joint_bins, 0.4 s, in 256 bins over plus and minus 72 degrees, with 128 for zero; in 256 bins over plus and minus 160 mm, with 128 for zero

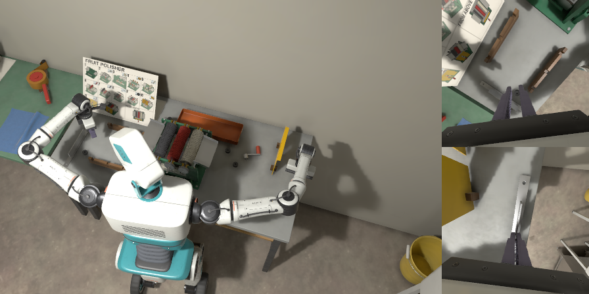R joints 106 77 -119 68 -81 94 1, 356 -601 38, -25 6 -97, -20 -98 -1, 3. L joints 123 69 -116 99 -81 95 -27, 439 411 154, 1 6 -100, -82 -57 -4, 20. Torso joints 351. Base. Camera -559 -346 1832, 52 6 -85, 15 -99 2

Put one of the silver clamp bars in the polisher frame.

128 128 128 128 128 128 128 0 126 136 127 120 124 127 143 39 128 128 128 128
